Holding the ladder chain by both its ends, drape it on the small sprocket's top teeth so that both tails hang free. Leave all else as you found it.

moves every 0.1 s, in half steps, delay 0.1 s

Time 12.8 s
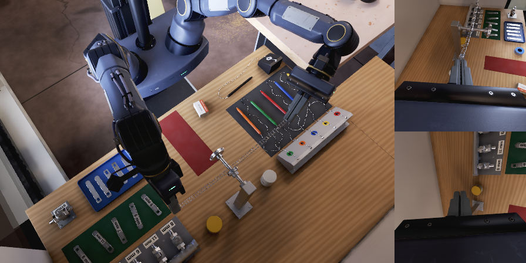C566 R484679280524584452445553564001e438662373 L556679337451557434426513566001e541671437

L500500502498498500500
hold
hold
hold
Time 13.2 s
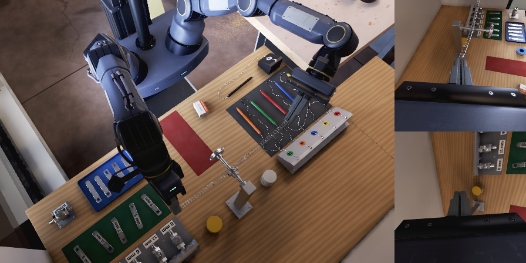C566 R484679280524584452445553564001e438661373 L556679337451556433425513565001e541670438

hold
hold
R496498504 L496500504
hold
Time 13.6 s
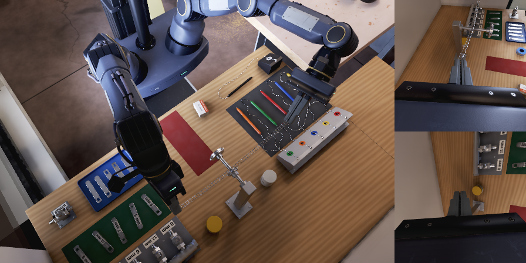C566 R484679280524584452445553564001e438661373 L556679337451556433425513565001e541669438

L496498504
hold
hold
hold
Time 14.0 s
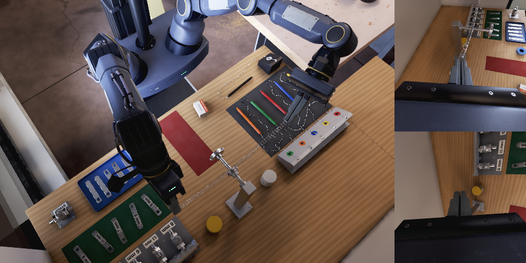C566 R484679280524584452445553564001e438661373 L556679337451556433425513565001e541669438

hold
hold
hold
hold
